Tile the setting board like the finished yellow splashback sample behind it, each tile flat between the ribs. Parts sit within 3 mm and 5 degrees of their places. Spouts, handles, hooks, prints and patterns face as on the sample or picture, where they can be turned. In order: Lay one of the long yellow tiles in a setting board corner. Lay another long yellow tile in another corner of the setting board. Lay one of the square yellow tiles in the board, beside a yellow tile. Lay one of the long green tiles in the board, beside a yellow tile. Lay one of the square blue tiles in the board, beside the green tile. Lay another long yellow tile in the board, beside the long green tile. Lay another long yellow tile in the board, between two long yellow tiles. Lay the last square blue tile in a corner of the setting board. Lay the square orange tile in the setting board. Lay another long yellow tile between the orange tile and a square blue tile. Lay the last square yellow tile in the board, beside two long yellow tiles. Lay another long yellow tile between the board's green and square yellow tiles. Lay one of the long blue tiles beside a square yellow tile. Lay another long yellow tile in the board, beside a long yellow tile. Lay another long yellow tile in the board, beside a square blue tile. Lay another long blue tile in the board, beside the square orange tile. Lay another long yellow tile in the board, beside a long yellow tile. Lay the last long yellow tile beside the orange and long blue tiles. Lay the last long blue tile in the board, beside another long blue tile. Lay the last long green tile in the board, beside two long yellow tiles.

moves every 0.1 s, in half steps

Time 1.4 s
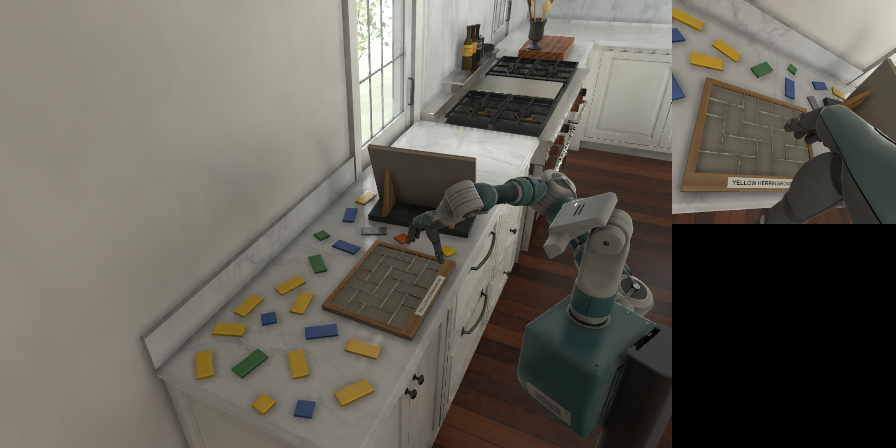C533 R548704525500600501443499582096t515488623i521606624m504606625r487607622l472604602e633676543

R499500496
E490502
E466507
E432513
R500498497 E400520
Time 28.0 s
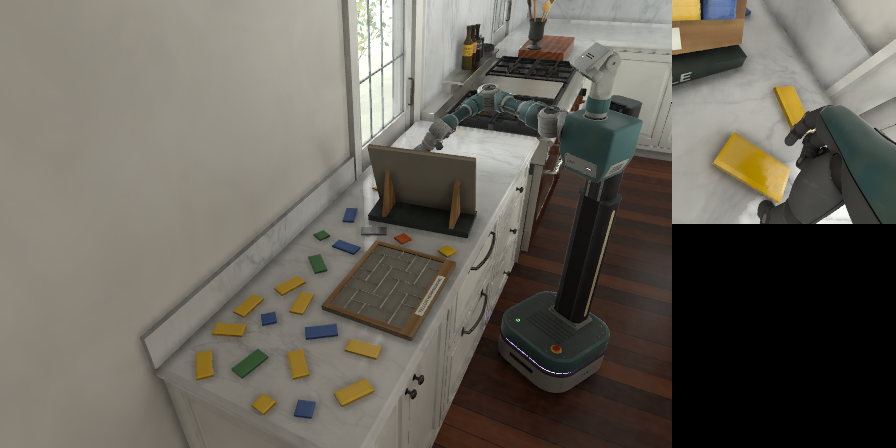C533 R570764735500600500400500502041t515508619i515584619m506544574r490540566l479539559e658701789

R493510484t500504493i500496492
R498504492500504500500t499503493i500497493
Rt500503498i500498499m500500499
R504498498500500502500t500508497i501494499m500500497r500501498l500501498
Rt500500498i500500498m500499500r500500501l500501500
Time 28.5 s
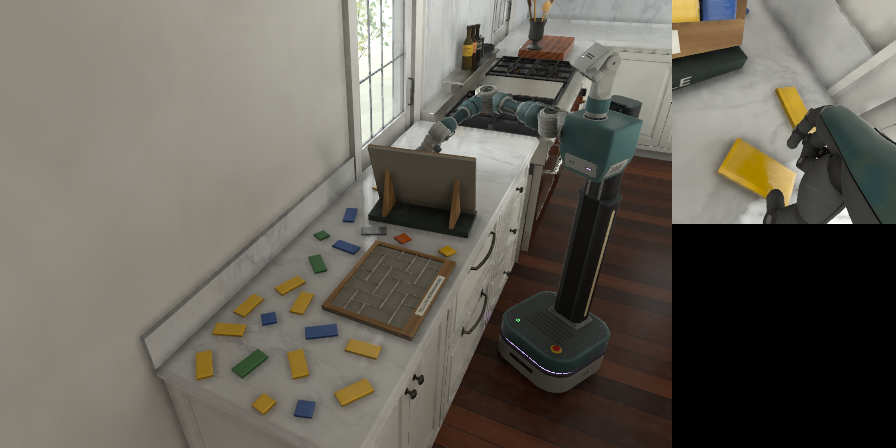C533 R569765734500600500400500504029t515517610i516578612m506544573r490540565l479539558e656702787

Rm500500501r500500501l500500501
R502512500t500497499
R500536498i500501500
R500550498
R500548498
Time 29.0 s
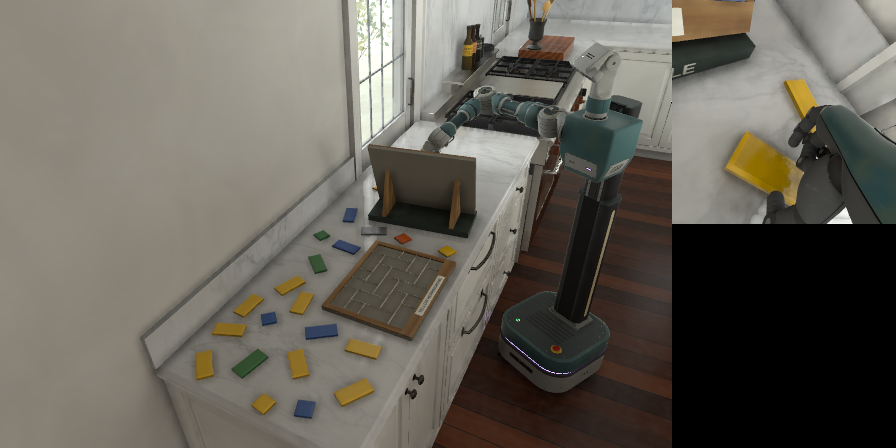C533 R569773733500600500400500504033t515514609i515580610m506544574r490540566l479539560e654702787

R502534498500500500500
R504520498
R504508500
R504504500
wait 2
Rt501505498i501495498
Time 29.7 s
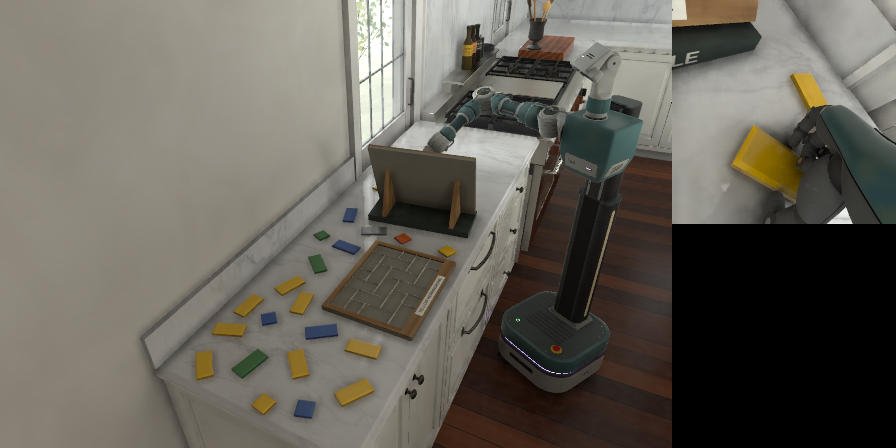C533 R569776733500600500400500504033t515514609i515580610m506544574r490540566l479539560e653703786

hold
hold
Rt500498500i501496499
Rt500504499i500495499m500500499r500500499l500500499
Rt501511498i502490497m500500497r500500497l501500497
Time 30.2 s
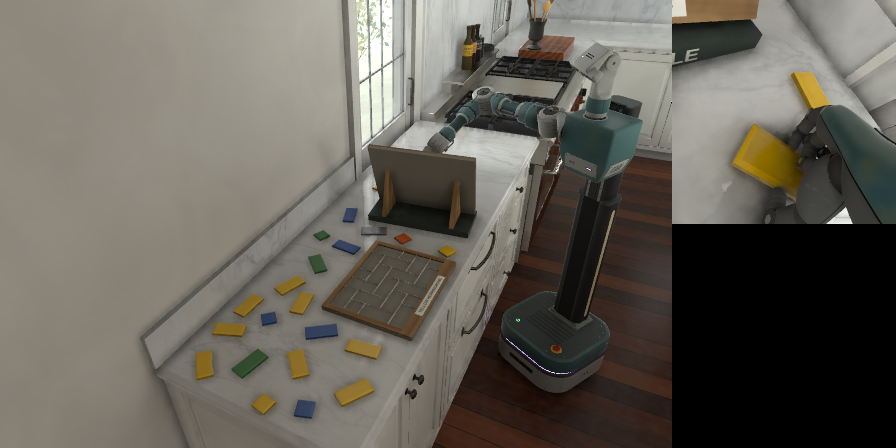C533 R569777733500600500400500504027t516517607i516574608m506544574r490540565l479539559e653703786

Rt501516496i502487495
Rm500500497r500500497l501500497
R502488498t501515496i502486495m500500497r500500497l501500497
R502472498m500500497
R504450498i502485495m500500497r500500497l500500498
